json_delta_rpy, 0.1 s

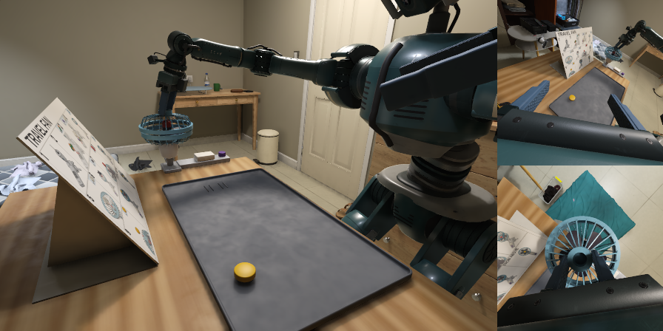R 571 -461 207, 27 -15 -95, -49 -87 0, 42. L 412 286 347, 51 -74 -44, -79 -60 9, 110. Base. Camera 632 473 362, -33 -87 -36, -94 35 2

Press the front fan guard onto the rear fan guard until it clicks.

{"right": {"position": {"x": 0.3, "y": -0.1, "z": -1.6}, "grip": 0.30}}
